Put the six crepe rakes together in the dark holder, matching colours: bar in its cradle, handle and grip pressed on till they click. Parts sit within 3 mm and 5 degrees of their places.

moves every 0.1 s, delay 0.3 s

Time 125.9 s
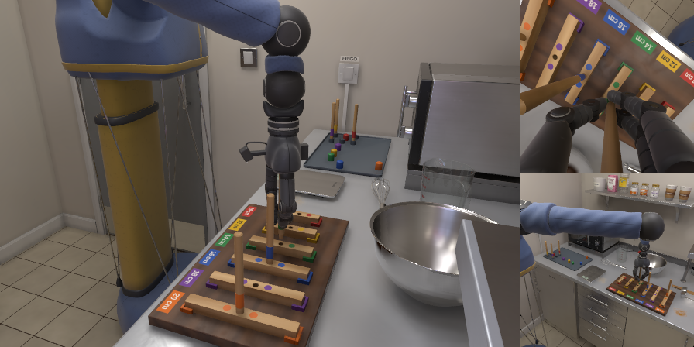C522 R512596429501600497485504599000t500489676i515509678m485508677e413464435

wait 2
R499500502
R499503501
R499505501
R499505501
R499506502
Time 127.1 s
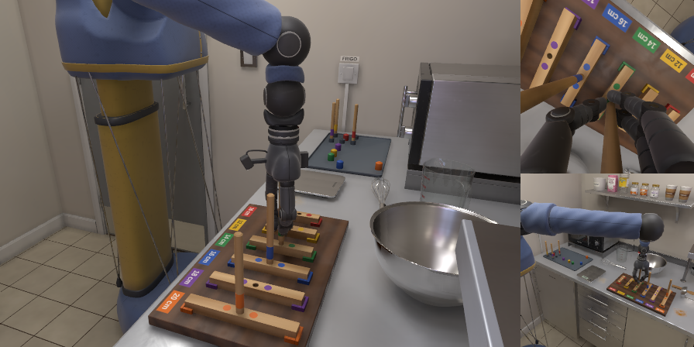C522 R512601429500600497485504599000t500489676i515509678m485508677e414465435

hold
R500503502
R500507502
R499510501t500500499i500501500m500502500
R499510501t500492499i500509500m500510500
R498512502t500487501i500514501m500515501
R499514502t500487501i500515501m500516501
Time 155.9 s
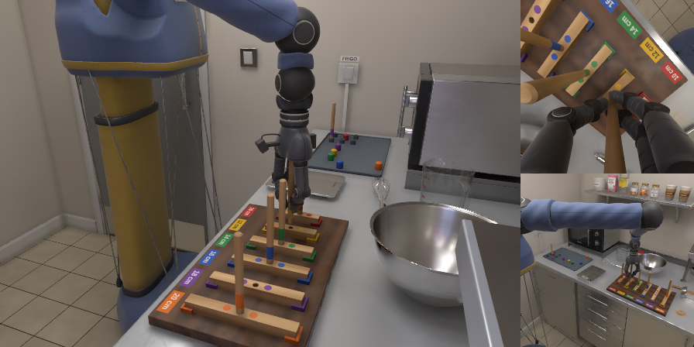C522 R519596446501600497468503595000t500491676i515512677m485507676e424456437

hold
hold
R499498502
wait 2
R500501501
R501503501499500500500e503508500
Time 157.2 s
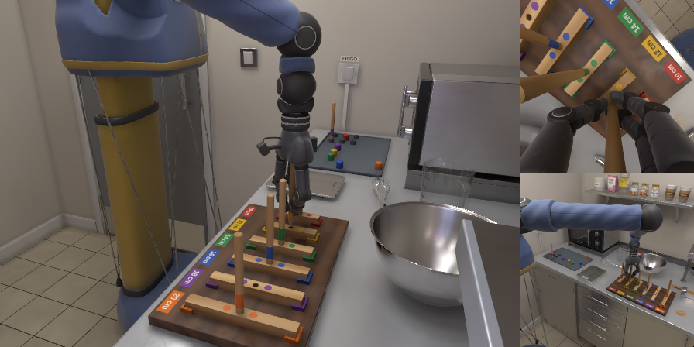C522 R520599446501600497468503595000t500491676i515512677m485507676e425459437

hold
R500498501
R500499501
R499503501
R499507502
R499509502t500501498i500499499m500502500
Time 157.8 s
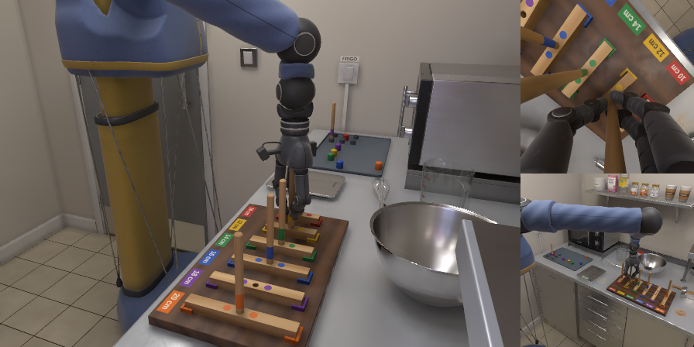C522 R520601446501600497468503595000t500491676i515512677m485507676e424461437

R499509502t500491500i500506500m500510501
R499513501t500484501i500511501m500516502
R499515501t500484501i500512501m500516502
Rt500490501i500510501m500511501e503512501
Rt500497500i500504500m500504500
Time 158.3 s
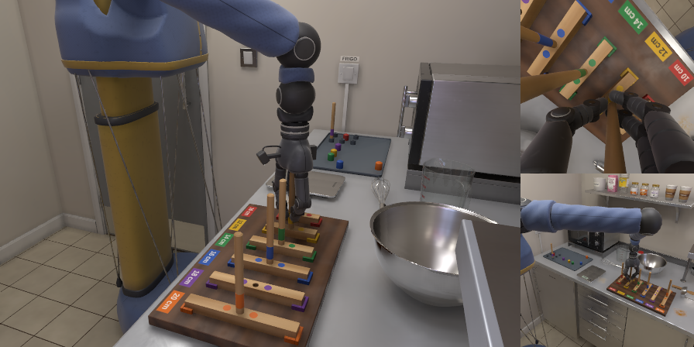C522 R520603446501600497468503595000t500490675i515513677m485509676e425462437

Ri500501500
Ri500499500
R497512500
R497501501
R497488501i500499500
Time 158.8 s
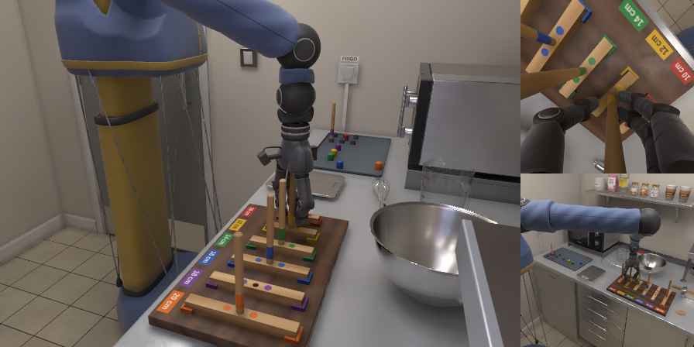C522 R520603446502600497468503595027t500475676i515525678m485524678e426464437

R498475501
R498462503
R498450504
R498443504
R501440507e493483500
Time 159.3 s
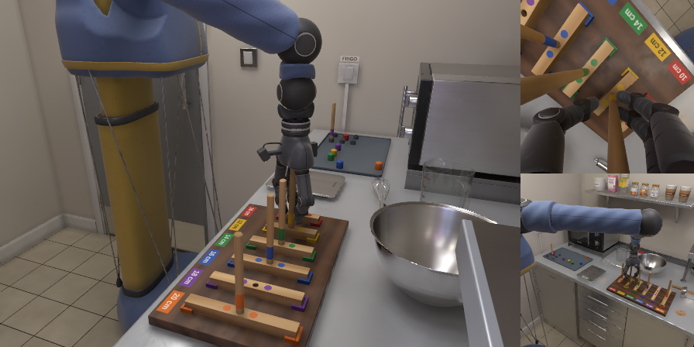C522 R520599446501600497468503595026t500475676i515524678m485524678e423462436

R504443513t500503500i500497500m500497500e499480501
R508450524i500498500m500498500
R512459536t500502500i500498500m500497500
R515470548t500502500i500499500e525479505
R516480554t500499500i500501500m500501500e532478507
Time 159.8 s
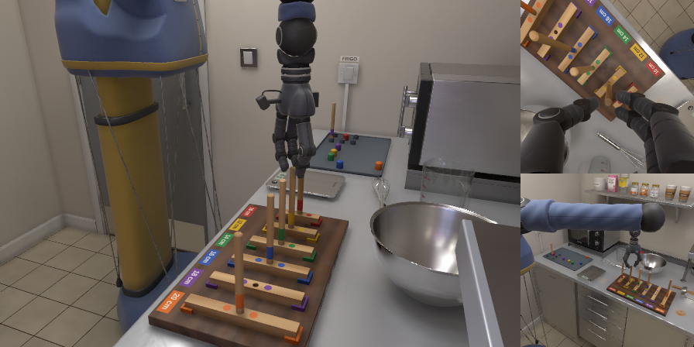C522 R520569450502600496468504595024t500476676i515522678m485523678e417452436

R516488557t500500501i500500501m500499500e535483508
R516492557t500499500e537491509
R517493557i500499500m500499500e537489510
R517495557e539481513
R516496557e542481516
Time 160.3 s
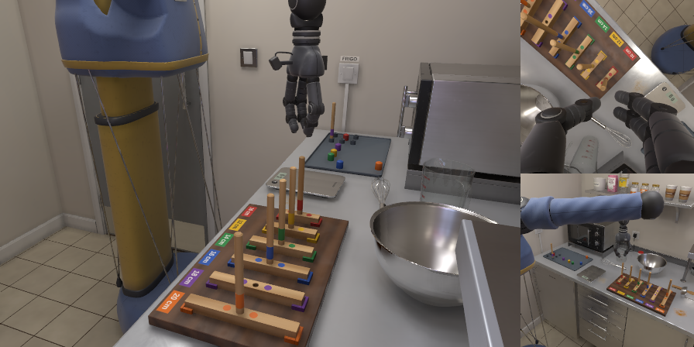C522 R527558472501600496468504595022t500477677i515522678m485522678e429444439

R517496557501500500500e542487517
R516498557e542493518
R516499557
R516500557
R516501557e543499523
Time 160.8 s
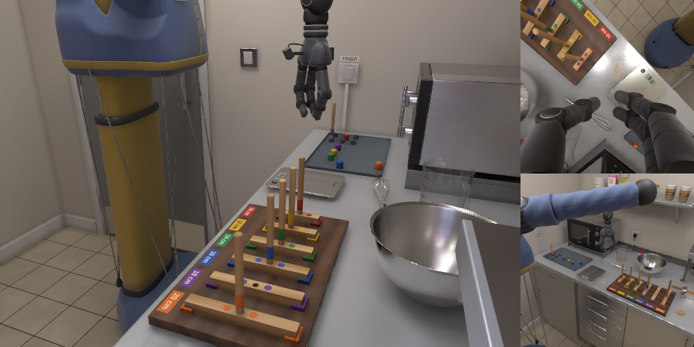C522 R536556501501600496468504595021t500477676i515521678m485521678e451435447

R516502557e544499526
R517501557e543500527
R517500557e542503528
R516501557e541503530
R516502557e540504532
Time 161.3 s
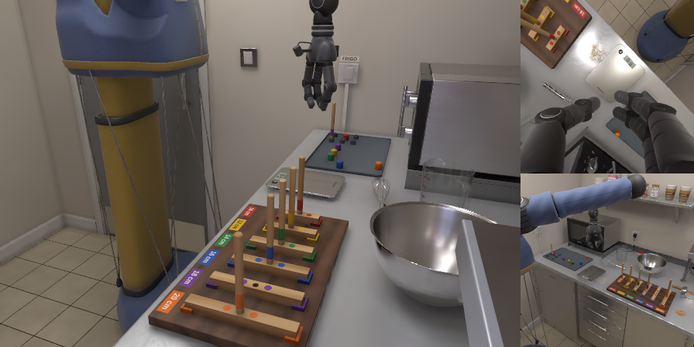C522 R545557530501600496468504595021t500477676i515521678m485521678e475433460

R516502556e539503535
R516501557e538505536
R516501557e536504537
R516501557e535501541
R517501557e533488548
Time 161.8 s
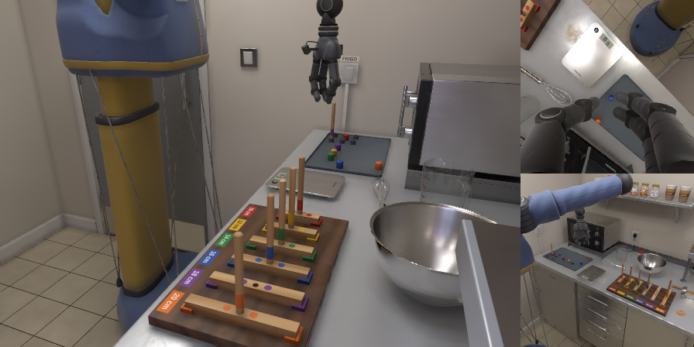C522 R553558560501600496468504595021t500477676i515521678m485521678e498433479

R516501557501500500500e531488550
R517501556e528497546
R516502556e527506545
R516502556e525509544
R516501556e524509548
